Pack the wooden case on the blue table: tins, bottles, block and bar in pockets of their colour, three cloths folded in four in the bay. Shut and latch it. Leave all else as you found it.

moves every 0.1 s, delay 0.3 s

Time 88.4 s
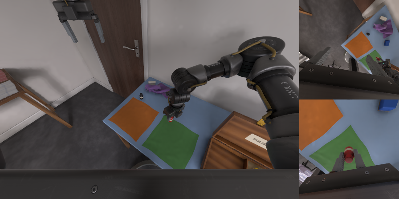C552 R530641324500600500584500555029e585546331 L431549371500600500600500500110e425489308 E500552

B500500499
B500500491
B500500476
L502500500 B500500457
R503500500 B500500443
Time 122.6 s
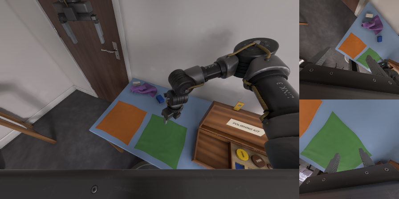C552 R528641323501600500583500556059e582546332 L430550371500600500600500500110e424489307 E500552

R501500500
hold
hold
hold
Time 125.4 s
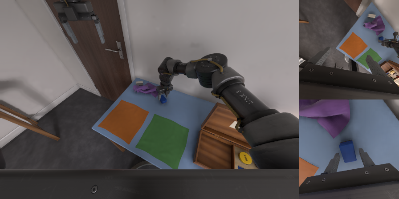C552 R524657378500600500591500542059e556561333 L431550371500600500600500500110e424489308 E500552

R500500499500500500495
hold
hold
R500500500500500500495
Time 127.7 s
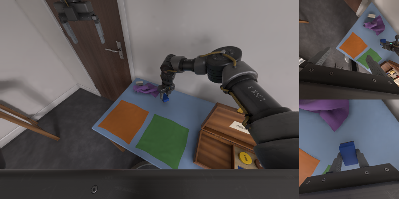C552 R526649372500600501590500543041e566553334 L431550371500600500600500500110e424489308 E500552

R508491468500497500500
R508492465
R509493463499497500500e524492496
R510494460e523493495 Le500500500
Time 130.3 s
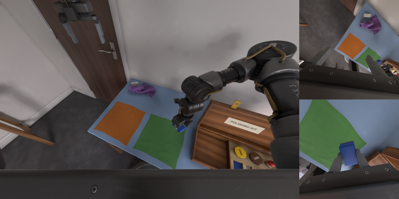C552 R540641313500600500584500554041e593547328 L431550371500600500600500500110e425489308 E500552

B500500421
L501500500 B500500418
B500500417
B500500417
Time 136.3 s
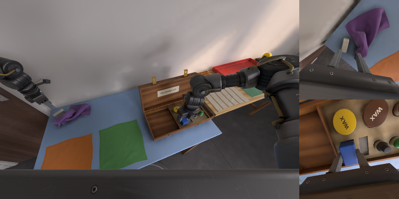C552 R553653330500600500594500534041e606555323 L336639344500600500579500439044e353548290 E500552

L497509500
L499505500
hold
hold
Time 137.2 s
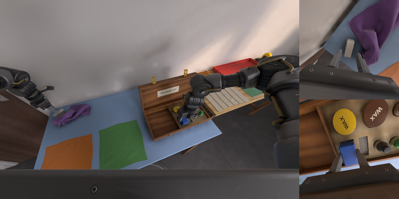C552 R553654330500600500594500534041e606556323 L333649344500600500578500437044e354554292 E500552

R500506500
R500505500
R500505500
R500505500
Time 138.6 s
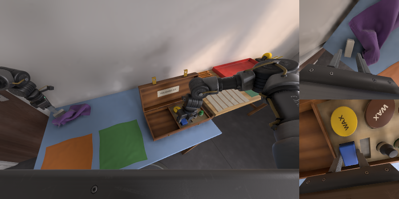C552 R553658330500600500594500534041e605559323 L333649344500600500578500437044e354554292 E500552

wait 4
R501494499 L500502500
R501488499 L501505501
R500481500 L501508501500499500500
R500476500 L501510501
R500472500 L500512500
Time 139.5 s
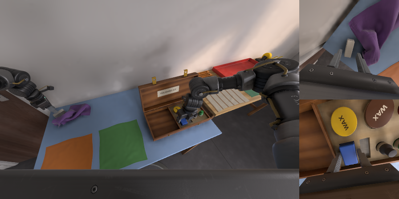C552 R553657330500600500594500534048e605558323 L333650344500600500578500437044e354554292 E500552

R501470499e504475498 L500513500500499500500
R500469498 L500514500
R502469497 L500513500
R502469495 L501512501
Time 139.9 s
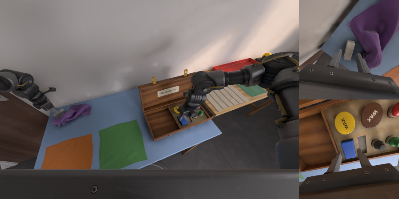C552 R553648330500600500594500534048e607553323 L333654345500600500578500438044e355557293 E500552

R503470494 L500510500
R503473493e504473494 L500507500
R503478494e502471494 L500505499500500500495
R502483495e500476495
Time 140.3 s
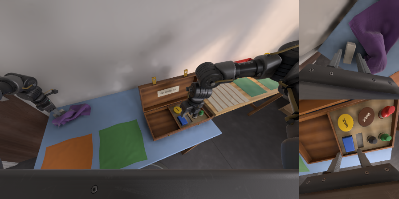C552 R554634329500600500594500534048e609541321 L333659345500600500579500438044e357561295 E500552

R502488496e501486496 L500501500500500500495
L500499500500500501495
R501498499 L500499500500500501495
L500500500500500500495
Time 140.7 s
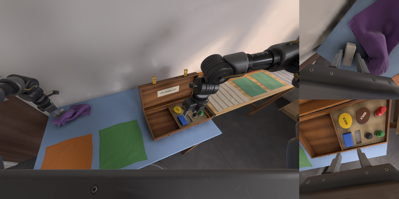C552 R554627327500600500594500534048e609534319 L333660345500600500579500438037e357561295 E500552

L500500500500500500495
L500500500500500500495
L500500500500500500495
hold
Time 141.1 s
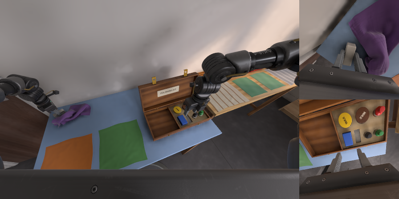C552 R555626327500600500594500534048e609532319 L333660345500600500579500438027e357561295 E500552

hold
L501490500500501500495
L501480499
L502468499500502500500
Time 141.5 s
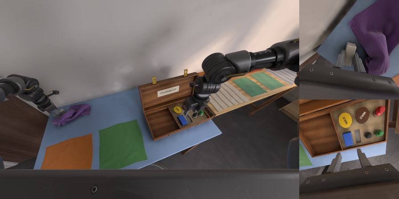C552 R555626327500600500594500534048e609532319 L333660345500600500579500438026e357561295 E500552

L504464497500502500500
L508469497500504500500
L512478496500506500500
L519486495499507500500
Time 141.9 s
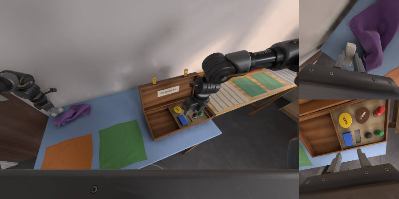C552 R555626327500600500594500534048e609532319 L334652345500600500577500437026e355557293 E500552

L525489495500508500500
L534491493500508500500e494489489
L540491492500509499500
L547492490499509499500
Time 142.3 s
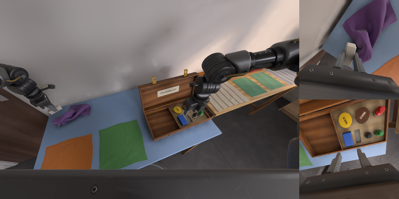C552 R555626327500600500594500534048e609532319 L339644343500600500573500431026e352551289 E500552

L550494490499509499500
L553495490500509500500
L555495490500509500500
L556496488500508500500e505494508
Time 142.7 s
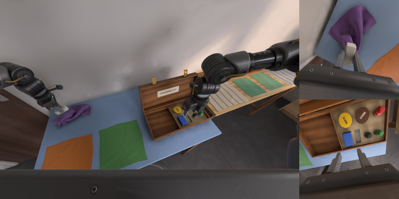C552 R555627327500600500594500534048e609533319 L357641340500600500563500422026e350548285 E500552

L556496488500508499500
L554497488500508499500
L552498487499509499500
L548500487499510500500
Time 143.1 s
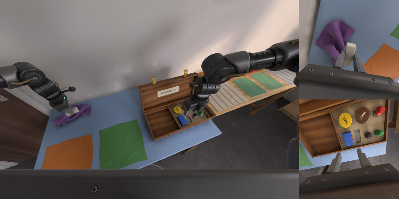C552 R555627327500600500594500534048e609532319 L375640336499600500555501417026e351547286 E500552

L546500487499510500500
L544500487500511500500
L544500486500511499500e517497521
L543500486500511499500
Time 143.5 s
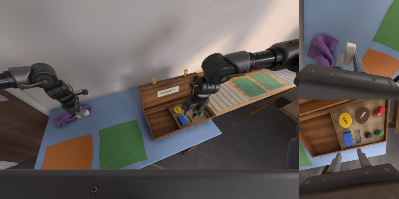C552 R555627327500600500594500534048e609532319 L397639331499600500543500410026e356546294 E500552

L543500485500511499500
L543500485500512500500
L543501484500512500500
L543502484499512500500
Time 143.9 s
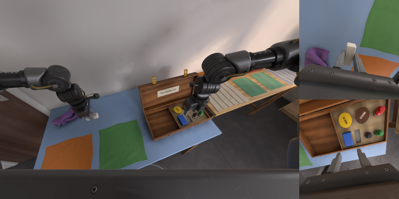C552 R555627327500600500594500534048e609532319 L411639326500600500531500405026e361545300 E500552

L543502484499511500500e534500529
L543503483500511500500e538501529
L542503482500511500500e541500528
L537503484500510500500
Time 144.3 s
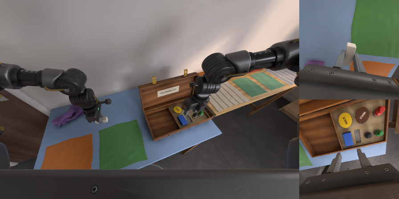C552 R555627327500600500594500534048e609532319 L429640320500600500515500401026e375546313 E500552

L531502487500509499500
L523502490500506499500
L516502492500504499500
L508501496500502500500
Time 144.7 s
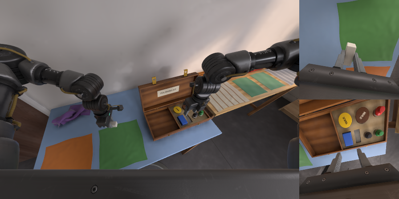C552 R555626327500600500594500534048e609532319 L443641314500600500501500400026e389547323 E500552

hold
hold
hold
hold
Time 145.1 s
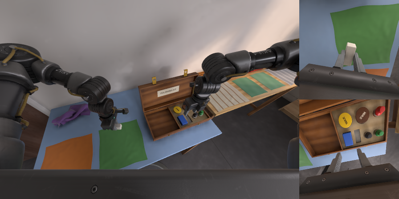C552 R555626327500600500594500534048e609532319 L448641312500600500497500400026e394548325 E500552

B500500493
B500500481
R501500500 L501500500 B500500466
B500500453
B500500441
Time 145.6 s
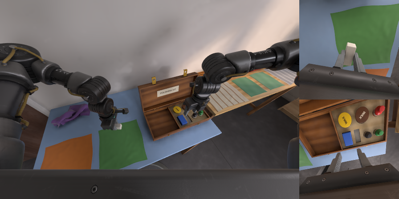C552 R555626327500600500594500534048e609532319 L448641312500600500498500400026e394548324 E500552

R502500499 B500500431
L501499500 B500500426
B500500422
B500500421
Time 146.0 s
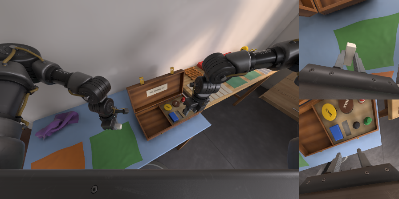C552 R555627327500600500594500534048e607532321 L448641312500600500498500400026e392548322 E500552

L500500500500501500500 B500500421
B500500426
L500500499 B500500433
B500500443
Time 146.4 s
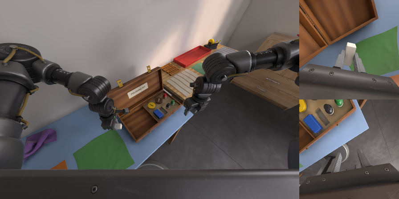C552 R555626326500600500594500534048e607532322 L448641312500600500498500400026e392548322 E500552

B500500453
B500500467
L499500500500499500500 B500500481
R498500500 L498500500
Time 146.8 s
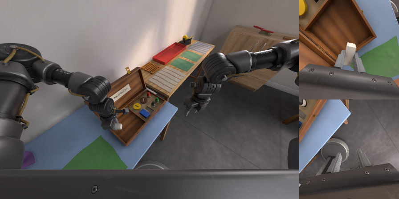C552 R555627326500600500594500534048e608532320 L448641312500600500497500400026e393548323 E500552

R497499501 L498500499
R498499501
hold
hold
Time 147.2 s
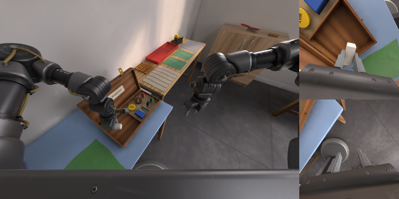C552 R555627327500600500594500534048e609532319 L448641312500600500498500400026e394548325 E500552

L505499505500502500500
L509499511500504500500
L516499518500507500500
L520499523500509500500
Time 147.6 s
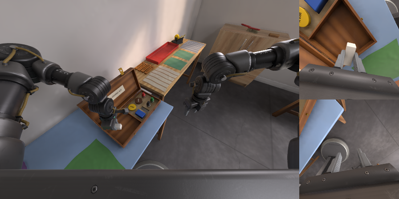C552 R555626327500600500594500534048e609532319 L448641312500600500497500400026e394548325 E500552

L524498526500510500500
L526498528500511500500
L526499528501511500500
L526499528501511500500
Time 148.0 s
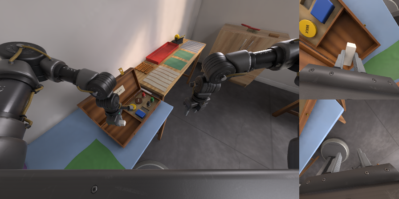C552 R555626327500600500594500534048e609532319 L455641320500600500486500401026e401547327 E500552

L526499527501511500500
L527499526500512500500
L526499525500512500500
L526499525500512500500e526496505
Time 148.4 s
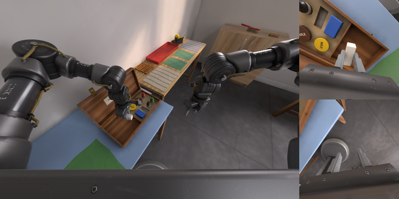C552 R555626327500600500594500534048e609532319 L465641331500600500472500404026e410547330 E500552

L525499525501511499500e529495503
L526500525501511499500
L528503525500510500500
L528506526500510500500
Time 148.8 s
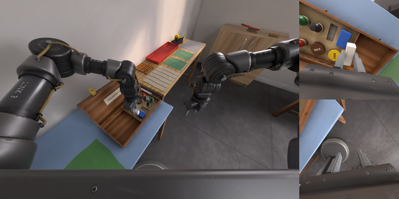C552 R555627327500600500594500534048e609532319 L474641339499600500459499409026e418547332 E500552

L526514522500509500500
L520519517501507500500
L512522509501504500500
L504522504
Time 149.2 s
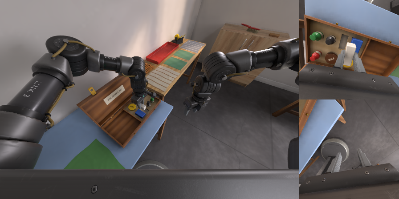C552 R555626327500600500594500534048e609532319 L485642350500600499446499416026e433547333 E500552

L500520500
L499515500
L499509499
hold
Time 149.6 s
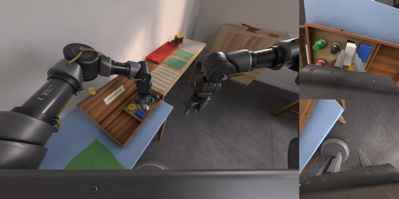C552 R555626327500600500594500534048e609532319 L488650353500600500443500418026e438552333 E500552

hold
hold
L500501500
L500504500
L500505500
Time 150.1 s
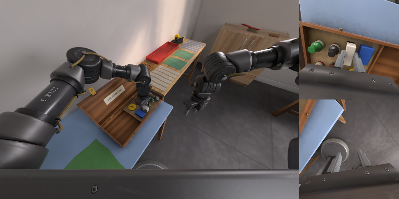C552 R555626327500600500594500534048e609532319 L488653352500600500443500418026e438555333 E500552

L500506500
L500505500
L500507500
L500508500
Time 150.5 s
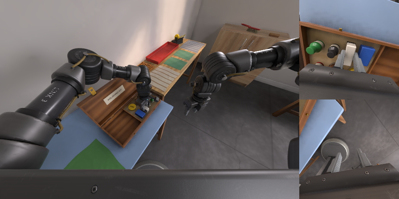C552 R555626327500600500594500534048e609532319 L488654353500600500443500418026e439556333 E500552

L499508500
hold
hold
L499501500
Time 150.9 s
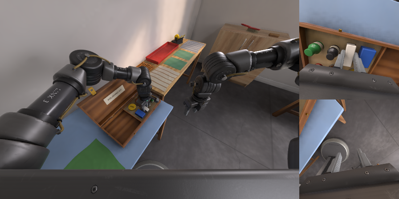C552 R555626327500600500594500534048e609532319 L488656352500600500443500418026e439557333 E500552

L500499500
L501498499
hold
L502499498
hold
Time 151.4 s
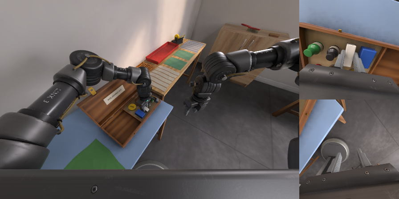C552 R555626327500600500594500534048e609532319 L488656352500600500443500418026e439557333 E500552

hold
L501500500500500500510
L501500500500500500506
hold
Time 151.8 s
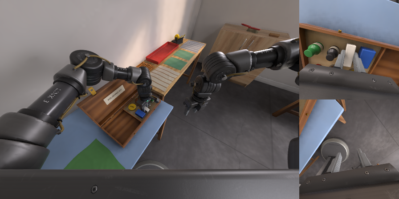C552 R555626327500600500594500534048e609532319 L489656352500600500443500418026e439557333 E500552

hold
hold
hold
hold
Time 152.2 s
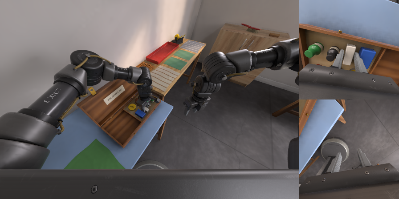C552 R555626327500600500594500534048e609532319 L489656352500600500443500418032e440557333 E500552

hold
L500492499
L500484499
L500474500
L499471500500500500503e495477501
L499471500500497500500
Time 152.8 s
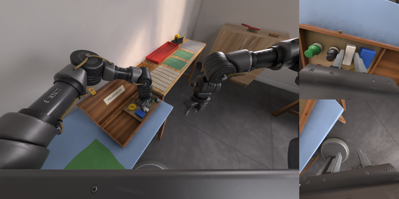C552 R555626327500600500594500534048e609532319 L489655352500600500443500418032e439557333 E500552

L499475498499492500508
L498480495499488500500
L496482493500485500506
L495484489500484500500e492485499
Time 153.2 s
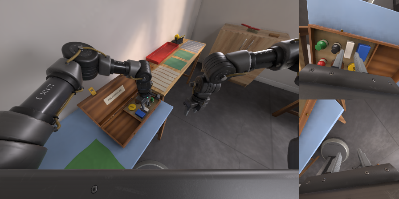C552 R555626327500600500594500534048e609532319 L489646352500600501443500418033e438550333 E500552

L494485486500484500505e490483499
L492488482500484500500e488486499
L491490480500484500503e486492499
L491494480500485500500
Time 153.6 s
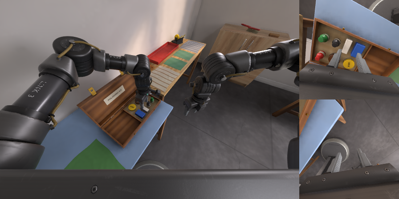C552 R555627327500600500594500534048e609532319 L488639349500600500459500409046e435545333 E500552

L492495483499488500500
L494497486499492500500e494495499
L495499490499494500500e496494499
L497500494
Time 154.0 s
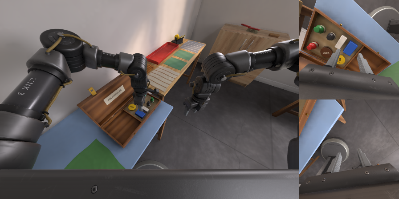C552 R555626327500600500594500534048e609532319 L485634342500600501479501402054e430541332 E500552

hold
L500500499500500500500
hold
hold
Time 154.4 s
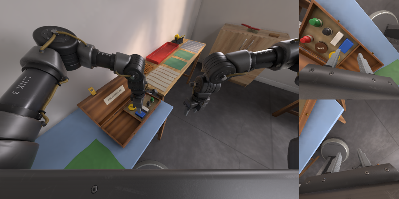C552 R555626327500600500594500534048e609532319 L483634338500600500488500401054e428539332 E500552

B496500500
L500500500 B486500500
B471500500
B456500500
B445500500
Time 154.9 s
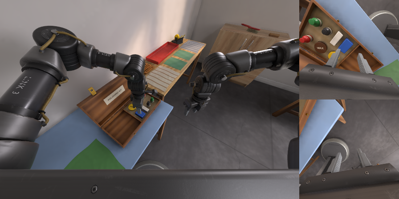C552 R555626326500600500594500534048e609532317 L483634338500600500488500401054e428539330 E500552

B439500500
B438500500
B442500500
B451500500
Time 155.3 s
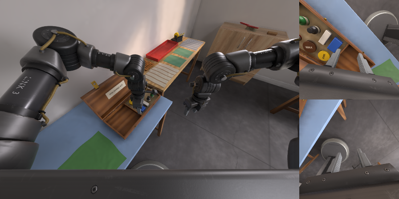C552 R555626326500600499594500534048e609532318 L483634338500600499488499401054e428539331 E500552

B463500500
B479500500
B492500502
B499500509
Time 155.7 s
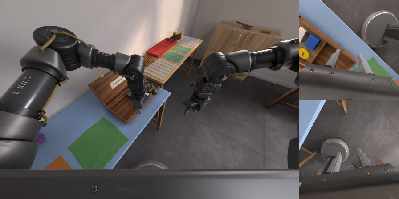C551 R555626327500600500594500534048e609532318 L483633338500600500488500401054e428539331 E500552

B500500521
B498500534
R497498498 B497500546
L497499498 B496500556
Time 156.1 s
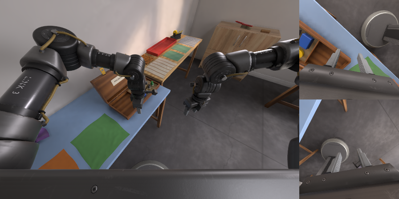C552 R555626327500600500594500534048e609532319 L483634338500600500488500401054e428539332 E500552

B496500565
B495500572
B495500577
L499499499 B494500580
